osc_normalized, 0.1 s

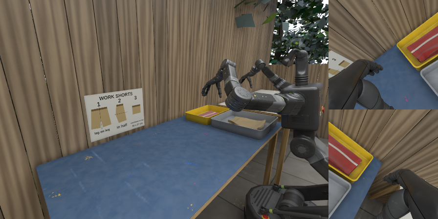R 480 -277 283, -1 0 -100, 100 0 -1, 96, tips 15 -12 123, 21 101 126, 4 106 126, -12 107 122, -28 105 102. L 480 283 282, 0 0 -100, -100 0 0, 96, tips 15 12 123, 21 -106 124, 4 -107 126, -13 -107 122, -28 -104 102. Base. Camera -107 1299 491, 71 -66 -26, -69 -73 -3

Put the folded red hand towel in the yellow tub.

done
